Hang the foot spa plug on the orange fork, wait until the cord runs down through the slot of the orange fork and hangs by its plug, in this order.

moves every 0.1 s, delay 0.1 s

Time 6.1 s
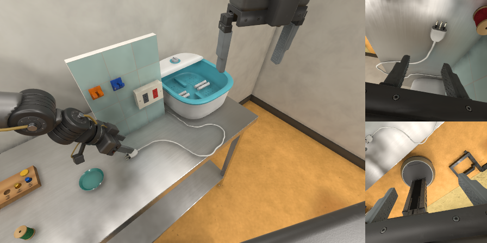C548 R535544329500600500597500525110e594479307 L453633341541585532439500579058e378540292

L496545512
L496544508500498500500e501541502
L498537504
L499526501
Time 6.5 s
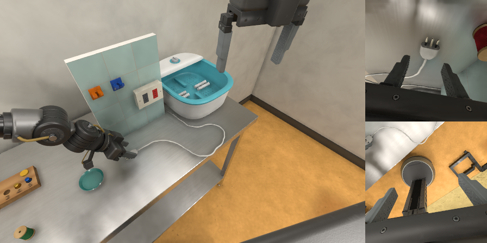C548 R535545329500600500597500525110e594479307 L451650345541585533437500577058e380555293

L500517500501500500500
L500508499
hold
hold
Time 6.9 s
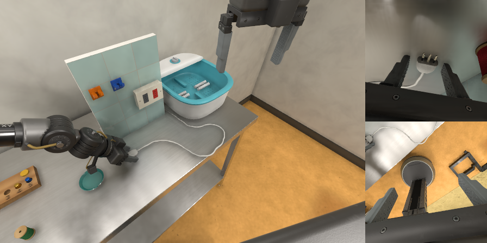C548 R535545329500600500597500525110e594479307 L451654345541585534437500577058e380559293

L500500500
hold
L500500500500500500460
L500500500500500500460
L500500500500500500460
L500500500500500500460
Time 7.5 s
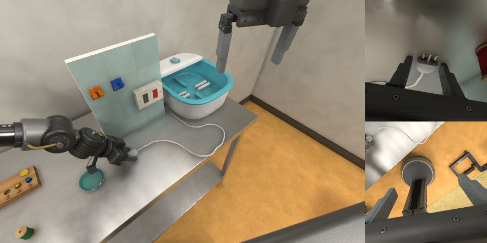C548 R535545329500600500597500525110e594479307 L451654345541585534437500577035e380559293

hold
hold
L501494500
L501483499
L502468498
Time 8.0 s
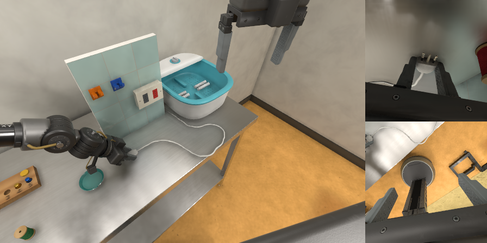C548 R535545329500600500597500525110e594479307 L451653345541585533437500577034e380557293

L503456496500502502500
L502450496501505506500
L501449496502508511500e510450504
L501454496502510514500e517448506
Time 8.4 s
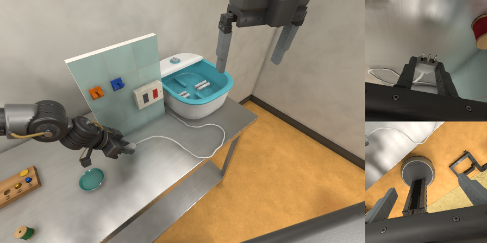C548 R535545329500600500597500525110e594479307 L452636344538586533440496580034e380542293

L500461497502512516500e523450507
L499468498502513516500
L498471499503512516500
L498471499503512516500
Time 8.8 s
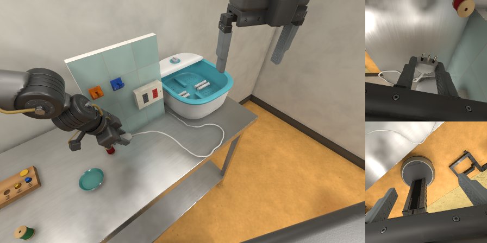C548 R535545329500600500597500525110e594479307 L452621342525592531456482588034e388524295

L498471499503512517500
L498473499502512517500
L498474499503512516500
L497475500503512516500
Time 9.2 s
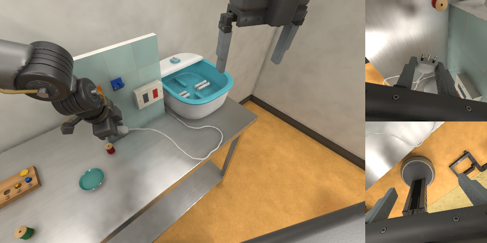C548 R535545329500600500597500525110e594479307 L451610342509594532476471593034e399511296

L497476500503512516500
L497477501503512516500e530472496
L497477501503512516500
L497478501503512516500
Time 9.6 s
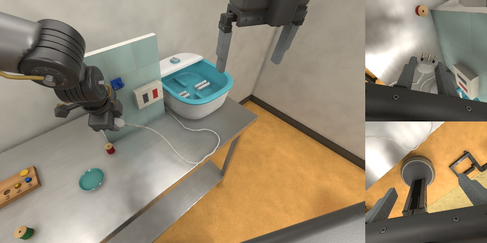C548 R535545329500600500597500525110e594479307 L450601342494593536499464593034e410500294

L497479501502512516500
L497481502503512516500
L496481502503512516500
L496483502503512516500
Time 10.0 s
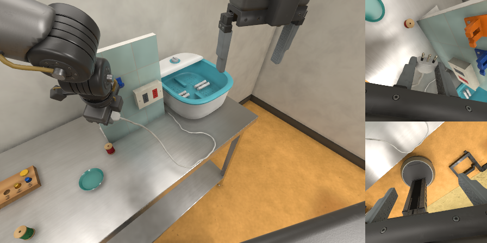C548 R535544329500600500597500525110e594479307 L449593343481589542522462590034e420493292

L496483503503512516500
L497484503503512517500
L497485503503512517500
L497486503503512516500
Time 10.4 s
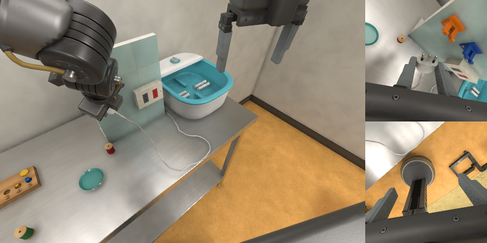C548 R535544329500600500597500525110e594479307 L447586344469581549545467583034e429488290

L496487504503512516500
L496488504503512516500
L497489504503512516500
L497490504503512516500e522495497
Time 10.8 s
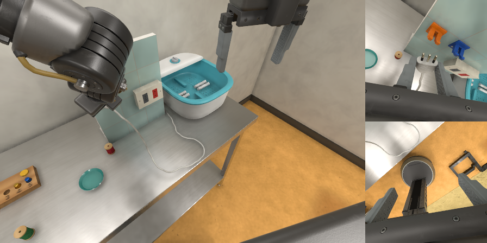C548 R535544329500600500597500525110e594479307 L446581346462572558564475573034e437486289

L497492504503512516500
L497492504503512516500
L496494505503512516500
L495495506503511515500
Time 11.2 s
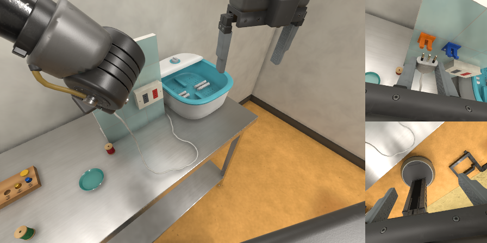C548 R535545329500600500597500525110e594479307 L445578347458560568579489560034e444486288

L494498507502510513500
L495499506501507509500
L497500504
hold
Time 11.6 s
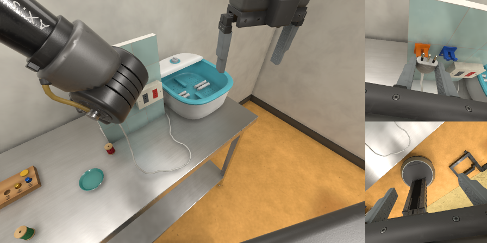C548 R535545329500600500597500525110e594479307 L443577350458552574587500550034e447488289

hold
hold
L496499505500494500500
L491498511500488499500
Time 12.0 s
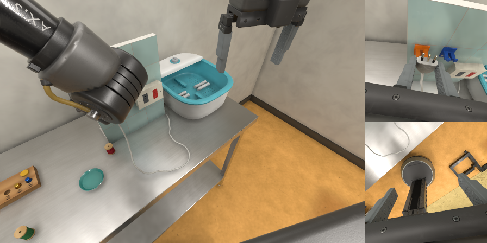C548 R535545329500600500597500525110e594479307 L443577350457552574587500550034e447488290

L487499515499486499500
L486500516499489500500
L486501516500494500500
L487502515
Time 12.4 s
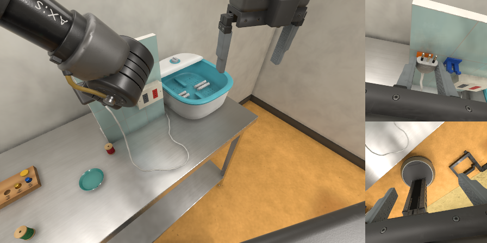C548 R535545329500600500597500525110e594479307 L438577356446553566577500563034e446491292

L489506512
L493510508500500500500
L497511504
L500508501
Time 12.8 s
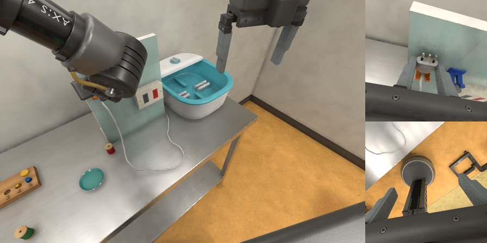C548 R535545329500600500597500525110e594479307 L434580361446553565577500564034e444494295

L500504500
hold
hold
hold
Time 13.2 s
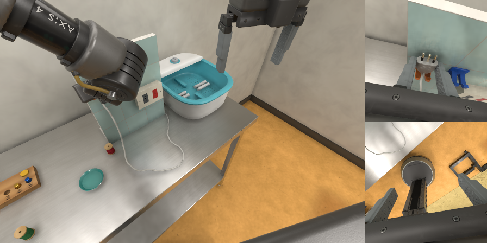C548 R535545329500600500597500525110e594479307 L434582361445553565577500564034e444495296

L500500500
L500500500500500500526
hold
hold
L500500500
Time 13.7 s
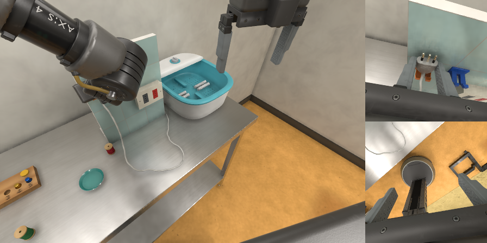C548 R535545329500600500597500525110e594479307 L434582361446553565577500564042e444495296

hold
hold
L504500495
L510500487499500499500e510494494
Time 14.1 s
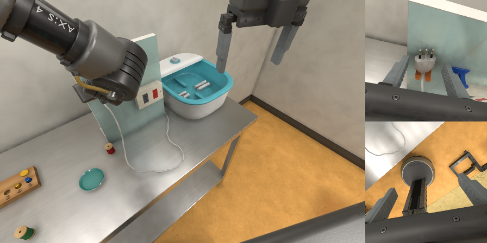C548 R535545329500600500597500525110e594479307 L434582361446553565577500564060e445495296

L519499477496500496500
L527499468491500493500
L530498463487500490500
L531496461485500488500
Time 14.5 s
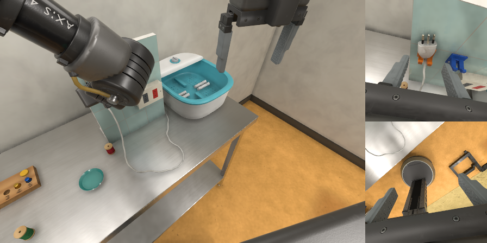C548 R535545329500600500597500525110e594479307 L442581351449561561577500564060e446489291

L528494465486500488500
L525493470488500490500
L518494478492500493500
L510496489
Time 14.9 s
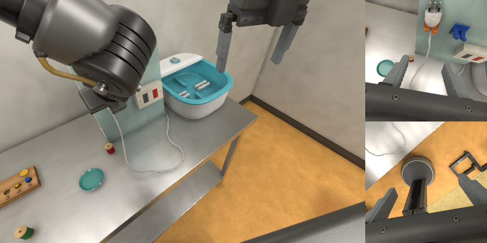C548 R535545329500600500597500525110e594479307 L453579338459577549577500564060e442483285

L503499497498499499500
hold
hold
hold
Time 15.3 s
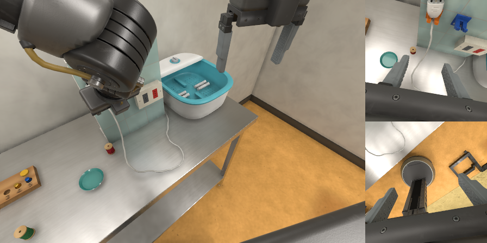C548 R535545329500600500597500525110e594479307 L454578336460579547577500564060e441482285

hold
L500499499
hold
hold
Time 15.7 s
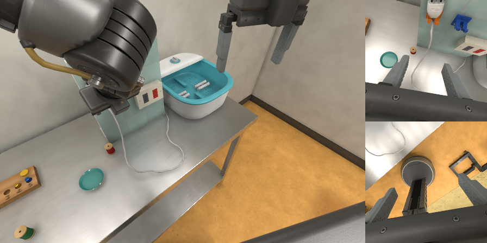C548 R535545329500600500597500525110e594479307 L454578336460579547576500564060e441482285

hold
hold
hold
hold
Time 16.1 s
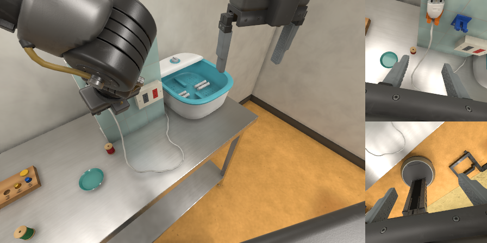C548 R535545329500600500597500525110e594479307 L454578336460579547576500564060e441482285

hold
hold
hold
hold
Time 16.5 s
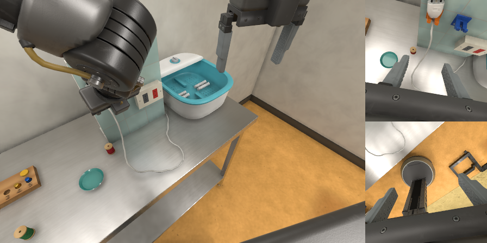C548 R535545329500600500597500525110e594479307 L454578336460579547576500564060e441482285

hold
hold
hold
hold
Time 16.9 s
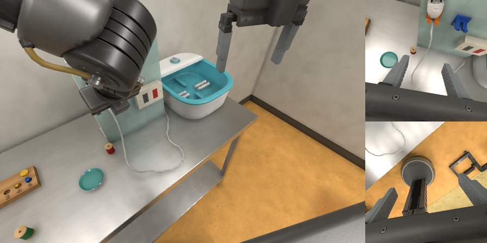C548 R535545329500600500597500525110e594479307 L454578336460579547576500564060e441482285

hold
hold
hold
hold
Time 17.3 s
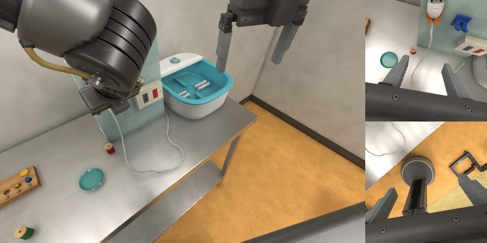C548 R535545329500600500597500525110e594479307 L454578336460579547576500564060e441482285

hold
hold
hold
hold
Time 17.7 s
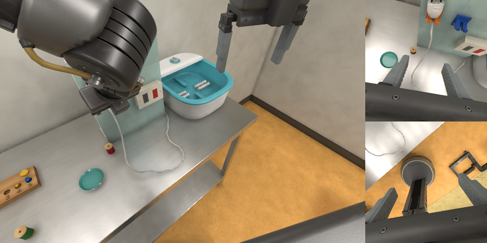C548 R535545329500600500597500525110e594479307 L454578336460579547576500564060e441482285

done
